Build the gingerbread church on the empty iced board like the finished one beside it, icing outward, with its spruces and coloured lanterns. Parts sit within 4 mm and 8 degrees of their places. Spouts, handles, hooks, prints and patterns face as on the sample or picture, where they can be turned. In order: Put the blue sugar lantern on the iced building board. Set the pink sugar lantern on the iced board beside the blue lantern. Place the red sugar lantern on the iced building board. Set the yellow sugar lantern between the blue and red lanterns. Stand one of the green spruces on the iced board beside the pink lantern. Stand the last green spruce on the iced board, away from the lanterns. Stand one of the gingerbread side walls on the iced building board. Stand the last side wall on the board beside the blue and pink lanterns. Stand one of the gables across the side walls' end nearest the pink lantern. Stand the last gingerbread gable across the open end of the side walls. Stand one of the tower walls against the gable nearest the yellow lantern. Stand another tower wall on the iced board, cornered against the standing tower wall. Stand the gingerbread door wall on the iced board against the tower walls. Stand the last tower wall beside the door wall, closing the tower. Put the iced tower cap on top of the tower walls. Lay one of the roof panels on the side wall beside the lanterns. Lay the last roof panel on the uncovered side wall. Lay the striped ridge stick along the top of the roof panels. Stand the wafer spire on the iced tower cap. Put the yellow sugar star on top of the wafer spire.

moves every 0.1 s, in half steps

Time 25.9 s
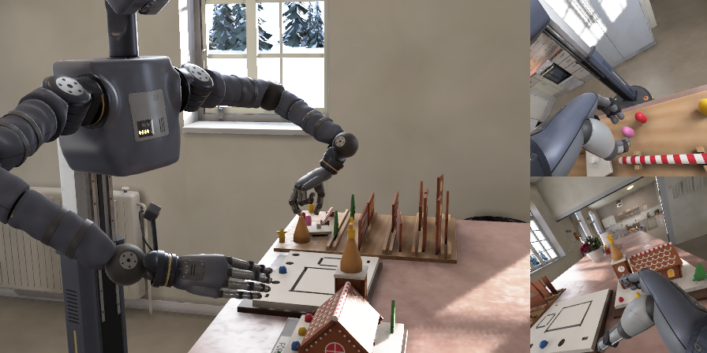C514 R488618551557544569582480446096t515488623i521606624m504606625r487607622l472604602e374563534 L529635724500600500600500509032t515477624i523429625m507429625r490460566l479460560e503555770

L501528499t500496500i500503500m500504500
L500516500t500496500i500503500m500504500
Lt500496500i500503500m500504500
Lt500496500i500503500m500504500
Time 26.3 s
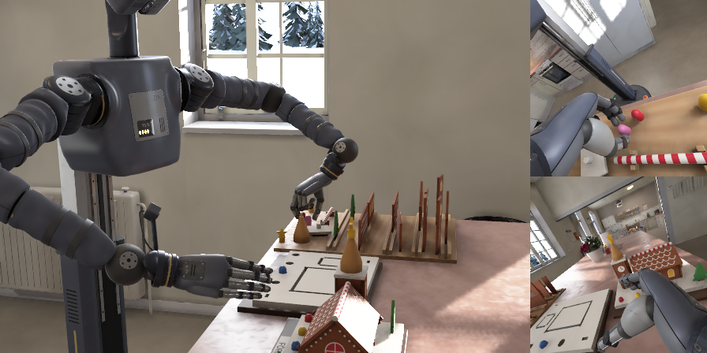C514 R488618551557544569582480446096t515488623i521606624m504606625r487607622l472604602e374563534 L530639724500600500600500509021t515471624i524434625m507435625r490460566l479460560e504557769

Lt500496500i500503500m500504500
Lt500496500i500503500m500504500
Lt500496500i500503500m500504500
L500500500t500496500i500503500m500504500
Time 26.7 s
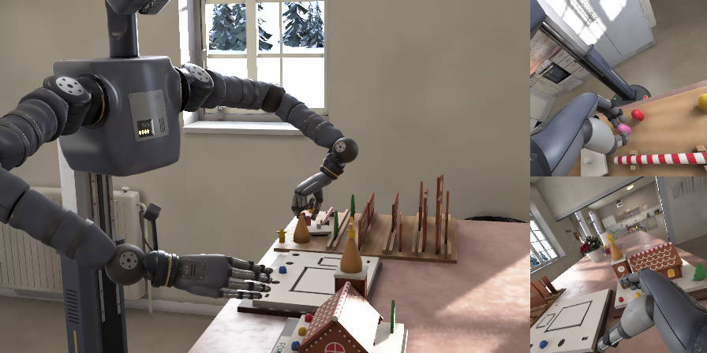C514 R488618551557544569582480446096t515488623i521606624m504606625r487607622l472604602e374563534 L530639724500600500600500509014t515467624i524437625m507439625r490460566l479460560e504557769

Lt500501500i500504500m500499500
hold
Li500504501
Lt500498500i500499500m500501500
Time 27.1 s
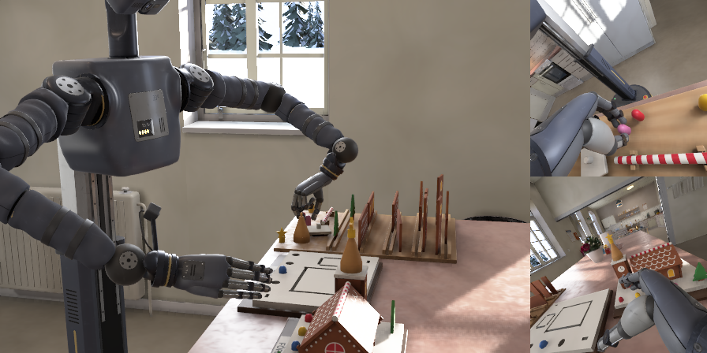C514 R488618551557544569582480446096t515488623i521606624m504606625r487607622l472604602e374563534 L530639724500600500600500509014t515469624i524440625m507438625r490460566l479460560e504557769

L500498500t501493498i499501499m500503499r500500499l500500499
L500482500t501492498i499501499r500500497l500500497
L499466499i499503499m500503499
L493456490t500493498i499504498m499504498r500500497
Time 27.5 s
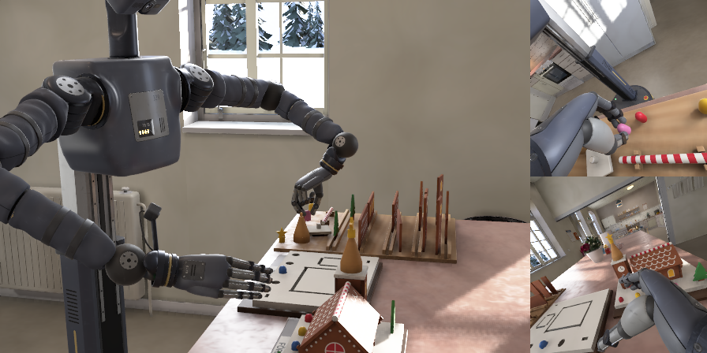C514 R488618551557544569582480446096t515488623i521606624m504606625r487607622l472604602e374563534 L529634723500600500600500509012t515466624i523439625m507439625r490460563l479460557e503555770

L487454477499500499500t500492498i499505498m499505498r500500497l501499498
L474454453l501499498
L461454427497500500500t501491497r500500497l501499498e510496491
L452460408r500500497l500500498e518502484
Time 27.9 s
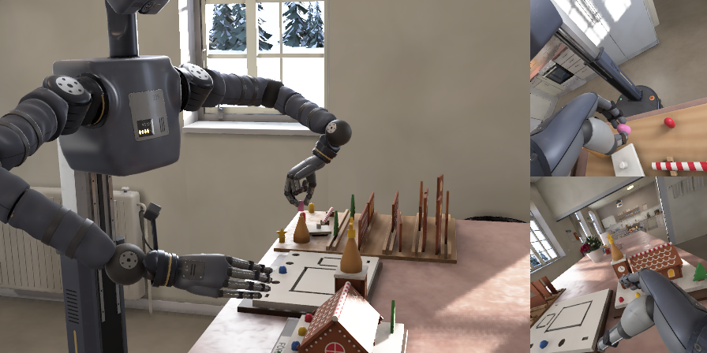C514 R488618551557544569582480446096t515488623i521606624m504606625r487607622l472604602e374563534 L523624711501600499600499509011t515466624i523440625m506440625r490460560l479459555e504553770

L450468400496500498500l500500498
L450476394r500499497l500500498
L453478394496500498500t500490497i500505499m500505498l500499498
L458484393t500489497i499506499
